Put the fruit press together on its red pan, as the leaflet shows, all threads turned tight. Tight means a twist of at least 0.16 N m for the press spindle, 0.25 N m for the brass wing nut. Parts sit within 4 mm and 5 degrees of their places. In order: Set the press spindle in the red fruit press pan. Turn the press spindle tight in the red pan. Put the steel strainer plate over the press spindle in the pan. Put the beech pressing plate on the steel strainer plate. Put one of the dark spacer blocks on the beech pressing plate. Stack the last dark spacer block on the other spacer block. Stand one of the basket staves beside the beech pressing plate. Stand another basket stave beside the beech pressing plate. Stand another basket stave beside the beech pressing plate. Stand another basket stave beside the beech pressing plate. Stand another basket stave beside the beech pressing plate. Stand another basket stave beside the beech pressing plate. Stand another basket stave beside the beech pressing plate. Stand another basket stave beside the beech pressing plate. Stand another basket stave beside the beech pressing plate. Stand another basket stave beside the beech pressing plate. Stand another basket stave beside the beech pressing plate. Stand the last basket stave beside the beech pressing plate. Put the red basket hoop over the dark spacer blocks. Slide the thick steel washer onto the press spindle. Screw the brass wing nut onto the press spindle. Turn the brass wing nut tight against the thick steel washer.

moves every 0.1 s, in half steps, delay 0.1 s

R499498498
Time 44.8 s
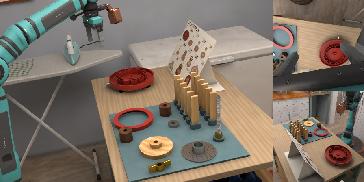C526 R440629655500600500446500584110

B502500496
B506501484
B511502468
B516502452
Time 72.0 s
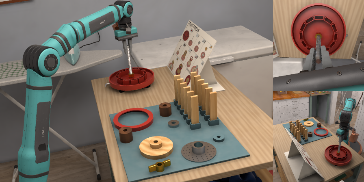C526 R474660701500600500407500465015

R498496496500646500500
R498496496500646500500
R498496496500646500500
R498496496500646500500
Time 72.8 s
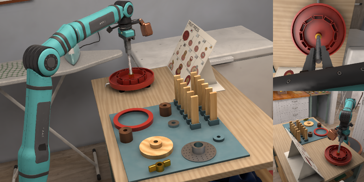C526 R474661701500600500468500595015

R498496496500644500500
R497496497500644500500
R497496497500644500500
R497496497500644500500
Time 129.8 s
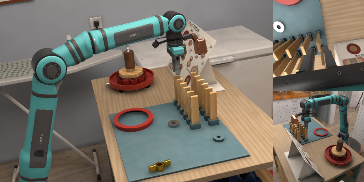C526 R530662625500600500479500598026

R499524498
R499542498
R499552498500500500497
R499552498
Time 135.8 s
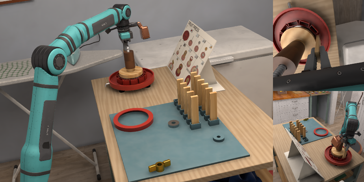C526 R470668720500600500480500598010

hold
hold
R497488497
R497472497
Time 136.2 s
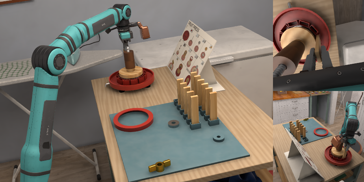C526 R470668720500600499480500598015

R498446496
R500420496
R509404481
R521400458
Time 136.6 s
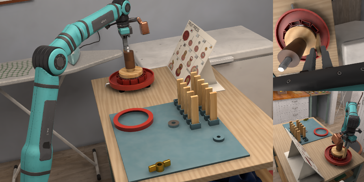C526 R470660720500600500480500598015

R539410427500500500503
R555424399
R568446378
R575470366
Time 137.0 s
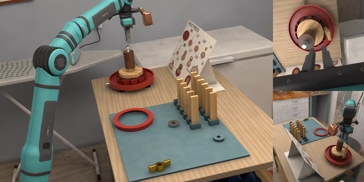C526 R477646709500600500480500598018

R578492361
R579508360
R579516358499498498503
R579520358
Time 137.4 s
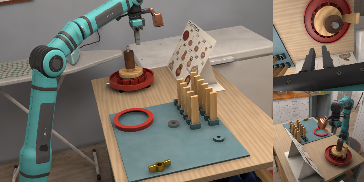C526 R489645687499600500480500598018

R579522358499500498503
R579522358
R579522360
R579522360
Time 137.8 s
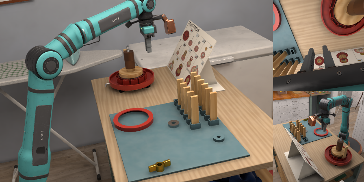C526 R502649665500600500480500598022

R579522360
R579520358
R579522358500498500504
R579526358
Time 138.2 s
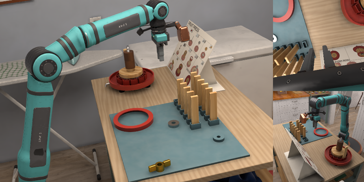C526 R515653642500600500480500598022

R575528366
R569532377499500498500
R555532400
R539532427
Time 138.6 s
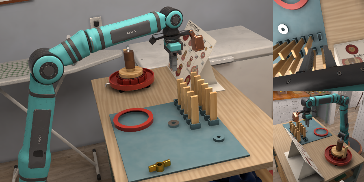C526 R528658622499600500479500598026

R522524456
R510514476
R502504490
hold
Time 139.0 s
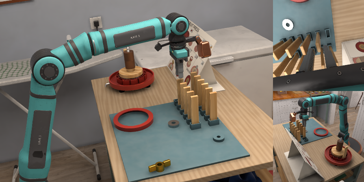C526 R532662614500600500479500598026

hold
hold
R497510499
R497522499
R499542498
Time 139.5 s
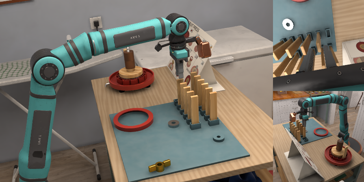C526 R532663614500600500479500598026

R500552500502500499497
R500552500
R500542500
R497524499500500500500
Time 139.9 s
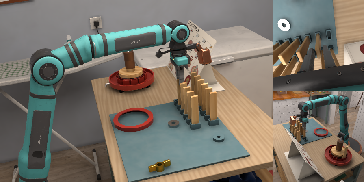C526 R532671614500600500479500598023

R499512498500500500477
hold
hold
hold
R497496499
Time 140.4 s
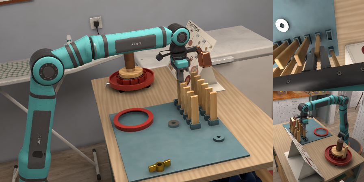C526 R532673614500600500479500598010

R497482499
R497462499
R494436501
R484420503
R456422514500496500500
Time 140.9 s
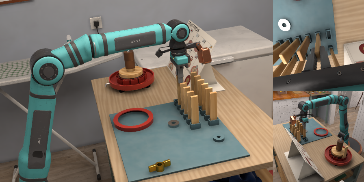C526 R532668614500600500479500598010

R427434527500492500500
R392454544500488500500
R370470557500486500500
R357482567500484500500
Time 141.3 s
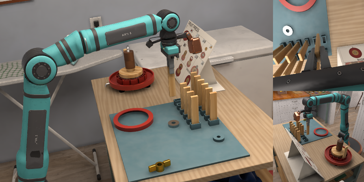C526 R520658619500600500475500597010

R356484576500482500500
R360484584500482500500
R365484592501482502500
R374484602501482502500
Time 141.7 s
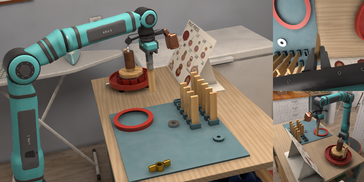C526 R501656630501600499467501594010

R379484608501480502500
R387484618503480501500
R395482625503480501500
R407484633503482501500
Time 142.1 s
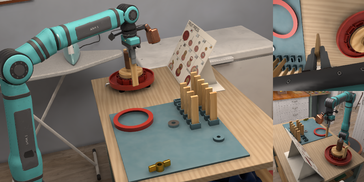C526 R481654647500600499457501590010

R417484642501482502500
R427486646501482502500
R436486651501482502500
R447490655502482499500
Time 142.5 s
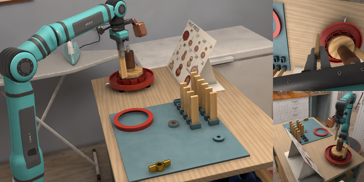C526 R466651671500600499447501585010

R456490658502482499500
R465494658502482499500
R473498655501482502500
R481510639501484502500
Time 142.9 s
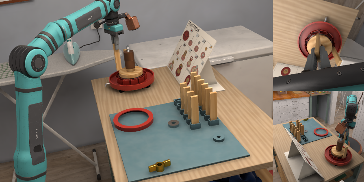C526 R459650697501600500439501579010

R486522615501488502500
R496536573
R506544539
R519540514
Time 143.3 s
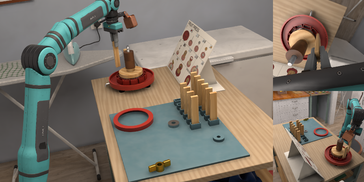C526 R457654714500600499434500575010

R527528502
R522516500
hold
R504500498
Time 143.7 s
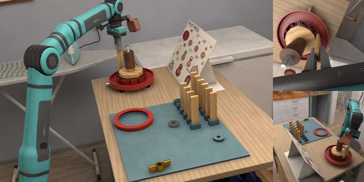C526 R461659716500600500434500575010

hold
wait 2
R499502498
R499508498
R499514498
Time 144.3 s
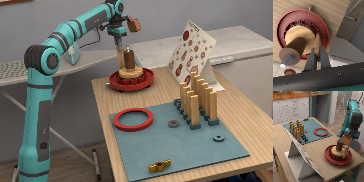C526 R461660716500600500434500575010

R498516496
R497522497
R497526497
R497530497
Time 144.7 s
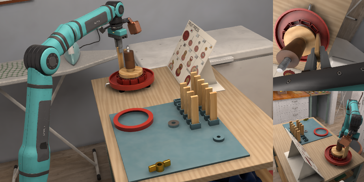C526 R461663716500600500434500575010

R499528498
R498520496
hold
hold
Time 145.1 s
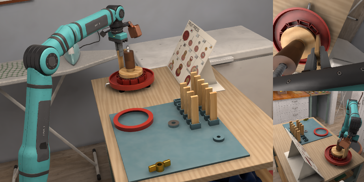C526 R461668716500600500434500575010

hold
R497498499500500500510
R497498499500500500505
hold
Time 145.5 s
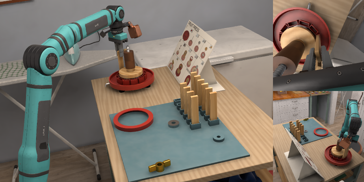C526 R461668716500600500434500575019

hold
R498492496
R499476498
R499456498
R500426496
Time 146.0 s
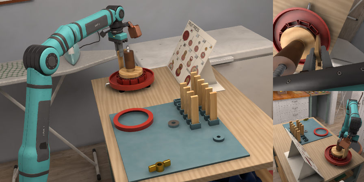C526 R461668716500600500434500575015

R505404487
R520394461500504500500
R541398433500510500503
R562416400500514500500
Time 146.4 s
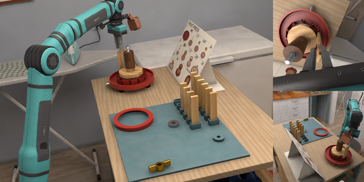C526 R462655714500600500434500575015

R578436376500516500500
R585464362500518500500
R590488355499520498500
R592506352499520498500
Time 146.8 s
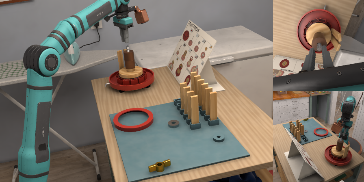C526 R474644697500600500440499580018

R592514352499518498503
R592518352499518498500
R592522352499518498503
R592524352499520498500
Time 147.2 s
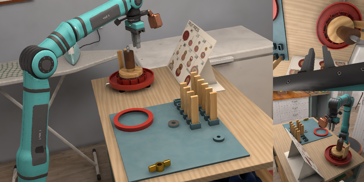C526 R488645674500600500449499586021

R592522352500520500500
R592522352500520500500
R592524352499518498500
R592524352499518498500
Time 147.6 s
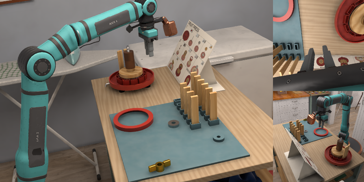C526 R503649651500600501459499591022

R592524352497518499504
R592524352497520499500
R592528354497520499500
R587532363499518498500
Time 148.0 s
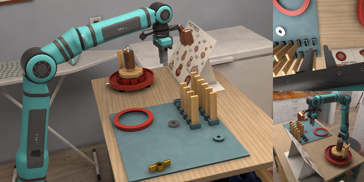C526 R518653627500600501469499595026

R578534376499516498500
R559536403499512498500
R539534433
R520524465
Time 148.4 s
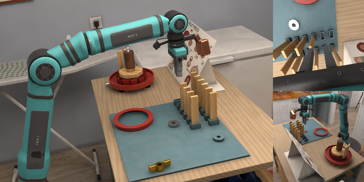C526 R531659607500600501478499598026

hold
hold
R499500498500500500500
hold
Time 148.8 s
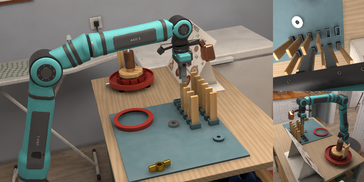C526 R534662603501600500479500598026

hold
R497508499
R498522501
R498540501
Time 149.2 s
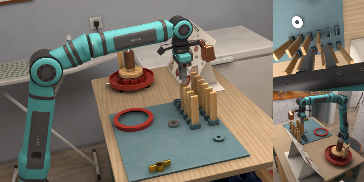C526 R534663603500600500479500598026

R500554500500500500497
R500552500
R500542500
R497526499
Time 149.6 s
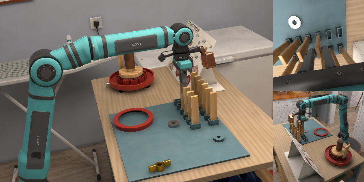C526 R534671603500600500479500598023

R497512499500500500477
hold
hold
hold
R497496499
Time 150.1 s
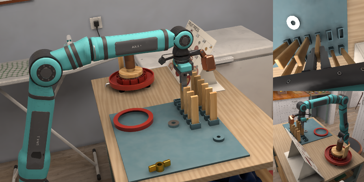C526 R534674603500600500479500598010

R497482499
R497460499
R497434503
R494420511
R482426538500504500500
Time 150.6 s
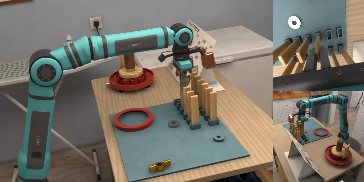C526 R534669603500600500479500598010

R469440570500510500500
R452460607500514500500
R441474632500518500500
R434482647500520500500
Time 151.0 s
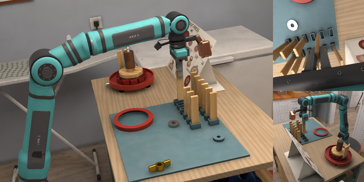C526 R531659612500600500483500599010

R431484653502520499500
R431484655502520499500
R431484655502520499500
R431484655501520502500
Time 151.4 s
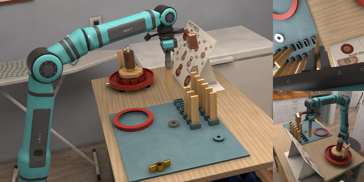C526 R520657636501600500494500600010

R431484653501520502500
R431484653501520502500
R432486653502520499500
R432486653502520499500
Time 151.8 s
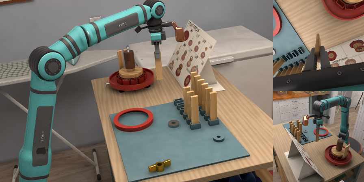C526 R510654661500600499505501600010

R431484655502520499500
R431486655501520502500
R431488655501520502500
R432492653501520502500
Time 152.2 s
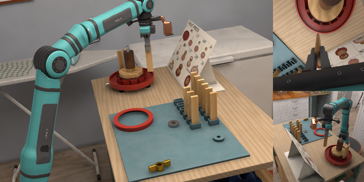C526 R499652687501600499516500599010

R433496648502520499500
R437502633502518499500
R447512611502516499500
R460526574501510502500
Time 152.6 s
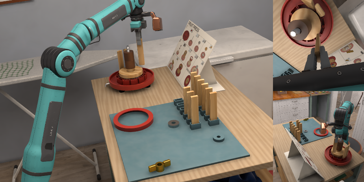C526 R489652711501600499527500596010

R470536537
R471536508
R468526492
R474514489
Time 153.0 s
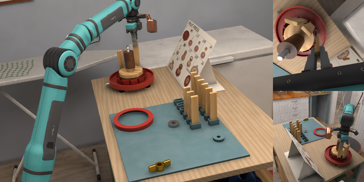C526 R483657720500600499532501595010

hold
hold
R497498497
hold
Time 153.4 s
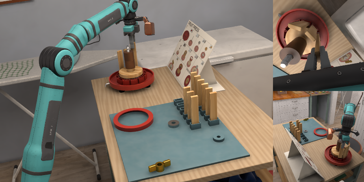C526 R480660719500600500532500595010

hold
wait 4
R497500497
R498506496
R498512496
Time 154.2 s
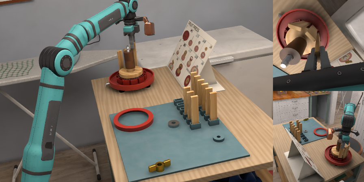C526 R480660719500600500532500595010

R499516498
R499522498
R497528499
R497532497
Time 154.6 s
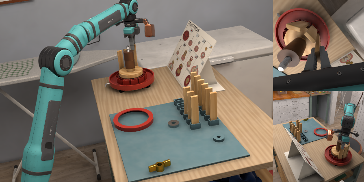C526 R480662719500600500532500595010

R497528497
R498518496
R499508498
hold
